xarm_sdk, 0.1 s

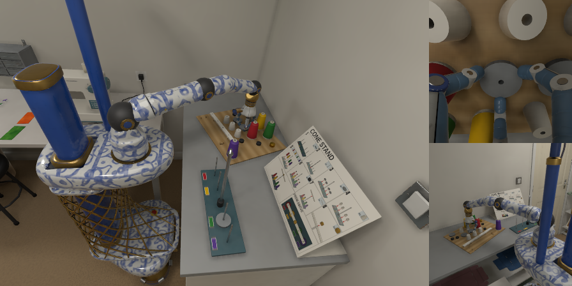R 634 314 873, 0 1 -100, 21 98 1, 50, tips 0 -33 146, 29 17 146, -28 16 146. Base. Camera 286 -667 1603, 13 74 -66, 99 -10 9
arm.set_servo_cartesian([634.3, 314.3, 872.8, 179.5, -0.4, 168.1])
arm.set_gripper_position(298)
arm.move_thumb(0.0, -32.5, 146.0)
arm.move_index(29.0, 17.0, 146.2)
arm.move_middle(-28.4, 15.7, 145.8)
base.move(0.0, 0.0, 0.0)

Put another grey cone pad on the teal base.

arm.set_servo_cartesian([628.5, 308.5, 896.9, 179.5, -0.4, 168.3])
arm.set_gripper_position(208)
arm.move_thumb(0.0, -22.8, 142.9)
arm.move_index(15.9, 10.0, 141.7)
arm.move_middle(-16.2, 9.4, 141.6)
base.move(0.1, 0.0, 0.0)
